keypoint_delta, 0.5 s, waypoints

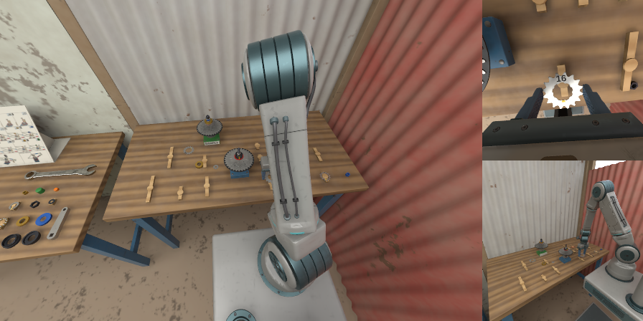R 138 663 424, 2 100 0, 100 -2 9, 67. Base. Head -7 52. Camera 731, 0 79 61, 100 0 0

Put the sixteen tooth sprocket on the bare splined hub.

R445378524522503500497498501 B500500500
